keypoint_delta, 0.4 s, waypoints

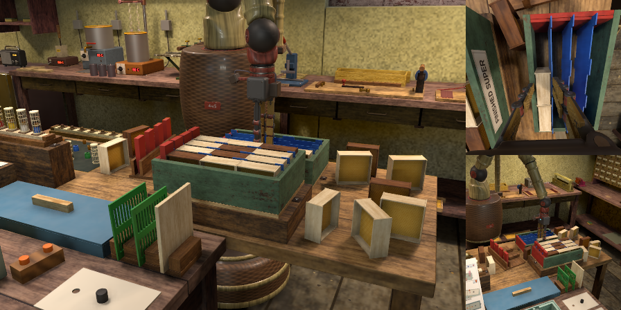R 72 363 1084, 0 100 0, 42 0 91, 43. Base. Camera 1211, -1 35 94, 100 2 0

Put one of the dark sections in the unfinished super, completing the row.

R475456515491501500509501500
